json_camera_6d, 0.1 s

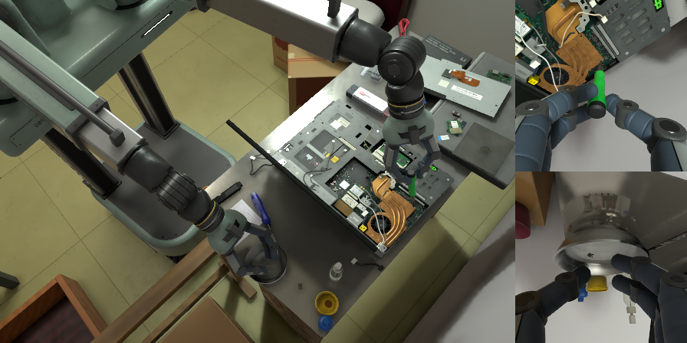R 16 188 802, 68 62 39, 50 -78 38, 20, tips 0 -19 146, 12 18 147, -12 18 147. L 309 3 759, 31 75 58, 95 -23 -20, 6, tips 0 11 145, 12 -11 146, -12 -13 146. Camera 828, -10 -48 -87
{"right": {"position": [0.016, 0.188, 0.802], "rotation": [-0.544, 0.063, 0.836, 0.496, -0.780, 0.382], "gripper": 0.020, "thumb": [0.000, -0.019, 0.146], "index": [0.012, 0.018, 0.147], "middle": [-0.012, 0.018, 0.147]}, "left": {"position": [0.309, 0.003, 0.759], "rotation": [0.018, -0.615, 0.788, 0.951, -0.234, -0.204], "gripper": 0.006, "thumb": [0.000, 0.011, 0.145], "index": [0.012, -0.011, 0.146], "middle": [-0.012, -0.013, 0.146]}}

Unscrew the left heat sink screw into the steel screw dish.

{"right": {"position": [0.016, 0.189, 0.802], "rotation": [-0.545, 0.063, 0.836, 0.496, -0.780, 0.381], "gripper": 0.020, "thumb": [0.000, -0.019, 0.146], "index": [0.012, 0.018, 0.147], "middle": [-0.012, 0.018, 0.147]}, "left": {"position": [0.313, 0.007, 0.759], "rotation": [-0.037, -0.620, 0.784, 0.953, -0.258, -0.159], "gripper": 0.000, "thumb": [0.000, -0.004, 0.138], "index": [0.012, -0.001, 0.142], "middle": [-0.012, 0.000, 0.141]}}
